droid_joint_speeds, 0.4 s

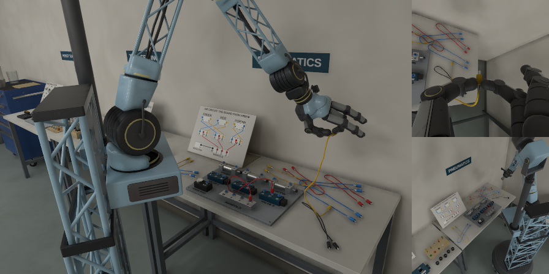R joints -18 20 -24 128 -41 -9 93, 730 -37 393, 65 -5 -76, 46 -77 44, 4, tips 0 -17 160, 30 94 176, 0 10 161, -30 94 176. Torso joints 662. Camera 58 -880 795, 23 90 -37, 96 -27 -6

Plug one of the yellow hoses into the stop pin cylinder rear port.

[-0.60, -0.32, -0.60, -0.07, 0.18, 0.40, -0.13, 1.00, 0.000, 0.000, 0.000, 0.000, 0.000, 0.000, 0.000, 0.000, 0.000, 0.000, 0.000, 0.000, 0.000]
